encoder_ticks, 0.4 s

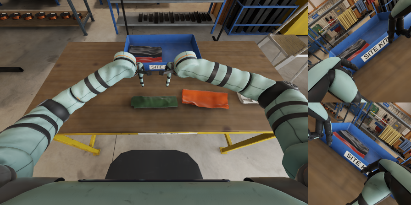R joints 61 42 -59 105 61 -86 101, 524 -64 109, 3 19 -98, 100 2 3, 61, tips 13 -11 103, 13 89 104, 5 37 63. L joints 50 31 -44 104 56 -97 94, 523 56 108, 4 -19 -98, -100 1 -4, 61, tips 13 11 103, 13 -89 103, 5 -36 62. Torso joints 305. Base. Head 0 55. Camera 99 0 559, 52 0 -86, 0 -100 0
2738,2520,1372,3244,2737,1070,3202,61,13,-11,103,13,89,104,5,37,63,2614,2402,1547,3234,2690,941,3120,61,13,11,103,13,-89,103,5,-36,62,305,0,0,2048,2048,2673

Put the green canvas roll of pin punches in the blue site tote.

2656,2541,1343,3362,2668,1055,3305,61,13,-11,104,14,90,105,5,37,63,2517,2420,1513,3349,2634,940,3190,61,13,10,103,13,-89,103,5,-37,63,305,0,0,2048,2048,2673
